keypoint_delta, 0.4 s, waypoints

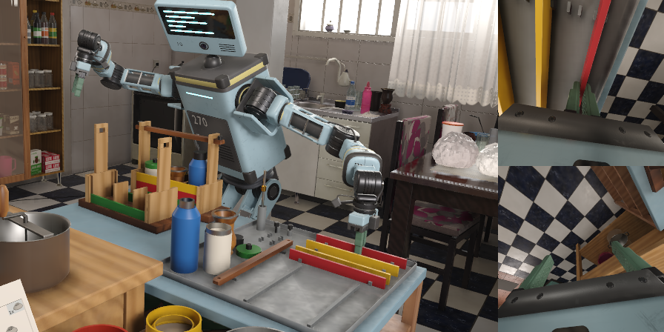R -669 261 2142, -22 97 -9, 38 0 -93, 110. L 371 593 1498, 0 100 0, 57 0 82, 7. Base. Camera 1397, 2 23 97, 100 -7 0

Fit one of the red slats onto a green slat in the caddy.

R500500500 L487424507498501488498500505 B500500500
